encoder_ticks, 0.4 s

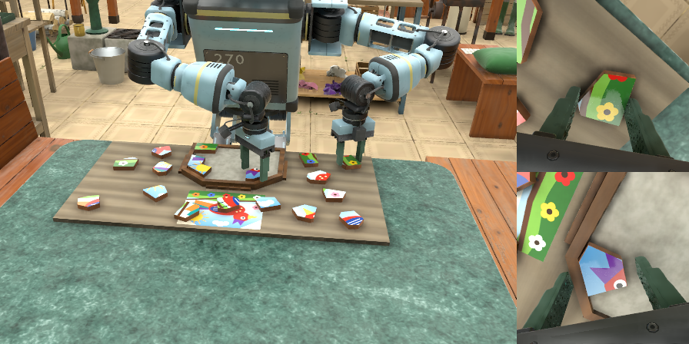R joints 111 1 -98 81 85 -80 127, 474 68 47, -1 1 -100, -73 -69 0, 71. L joints 102 76 -95 132 73 -78 -97, 354 330 37, 0 0 -100, -42 91 0, 51. Torso joints 392. Base. Camera 1633 176 716, -86 -7 -50, -10 100 2
3314,2058,928,2966,3016,1135,3497,71,3209,2911,968,3551,2878,1162,944,51,392,0,0,2048

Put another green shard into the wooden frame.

3332,2097,944,3016,3025,1117,3522,71,3238,2890,1006,3581,2923,1109,1034,41,393,0,0,2048
